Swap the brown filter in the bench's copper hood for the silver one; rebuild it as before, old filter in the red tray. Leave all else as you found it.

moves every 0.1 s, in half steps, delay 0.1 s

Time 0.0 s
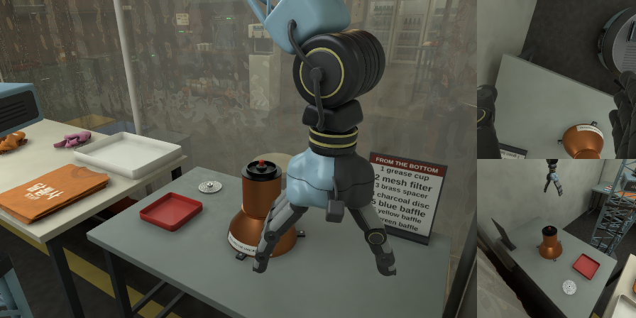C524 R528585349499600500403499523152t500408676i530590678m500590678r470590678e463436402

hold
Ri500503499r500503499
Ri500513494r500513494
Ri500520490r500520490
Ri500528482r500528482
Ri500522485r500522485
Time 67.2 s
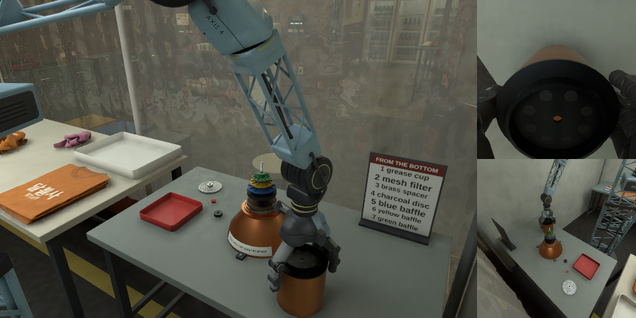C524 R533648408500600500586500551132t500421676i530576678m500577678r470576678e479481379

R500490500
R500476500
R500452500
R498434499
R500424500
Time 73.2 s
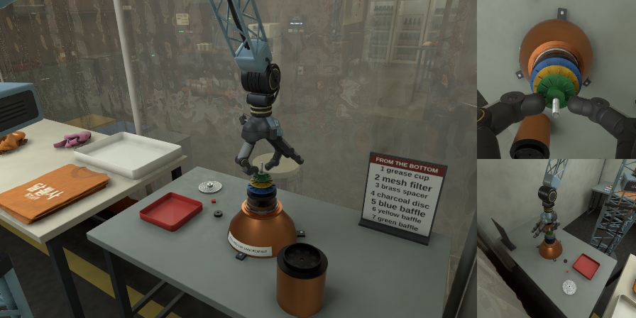C524 R514612474500600499586500551025t500475658i530623659m500523660r470623658e469450422

R498512499
R498512499
R500512500i500503497
R500512500
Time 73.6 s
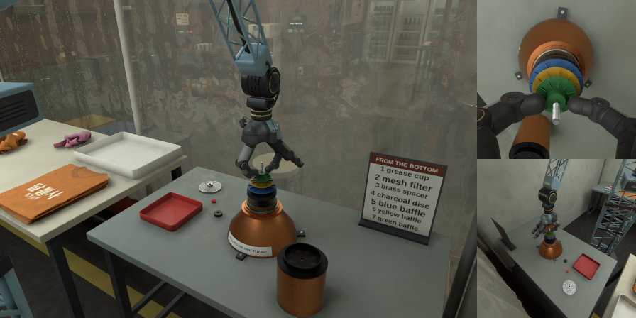C524 R514615474500600499586500551025t500475658i530623659m500524660r470623658e470451423

R500512500
R500512500
R500498500
hold
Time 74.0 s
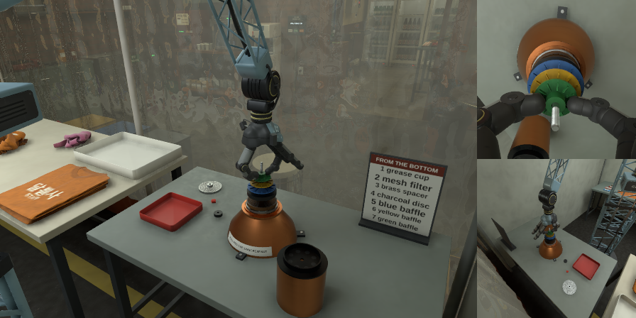C524 R514617474500600499586500551025t500475657i530622659m500523659r470623658e470453424

Rt500499501
hold
hold
hold
Rt500501500i500502498m500499501
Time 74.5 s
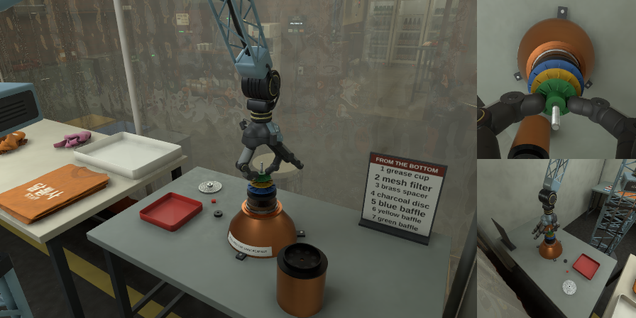C524 R514616474500600499586500551026t500474658i530622659m500523660r470623658e470452424

Rt500505500m500496501
Rm500495500
Rt500505500m500495500
Rt500499500m500499500
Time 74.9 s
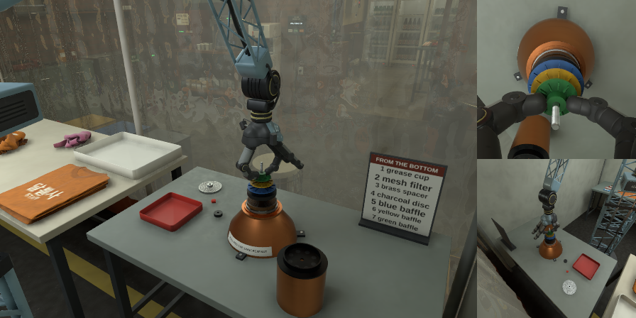C524 R514616474500600499586500551020t500477658i530621660m500521660r470623658e470452424

Rt500503497i500502498m500492496r500499500
Rt500509494i500498501m500483490r500497503
Rt500515491i500495504m500475485r500493506
Ri500493505m500477486r500493506
Rt500515493i500495504m500477487r500492506
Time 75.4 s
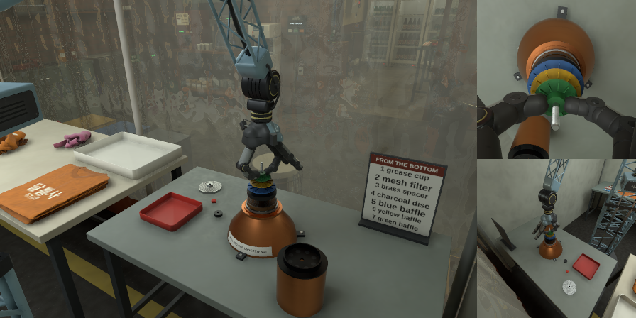C524 R514616474500600499586500551016t500478657i530616664m500518659r470619662e470452424

Ri500496502r500493505
Ri500499501r500494504
Rr500494504
Ri500495503m500476486r500494503
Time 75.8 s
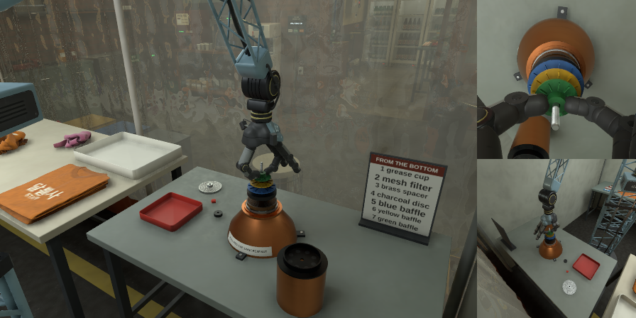C524 R514616474500600499586500551015t500479657i530609670m500518659r470610668e470452424

R500498500i500497502r500495503
R500492500r500496502
R500486500i500498501r500495503
R499482502i500499500
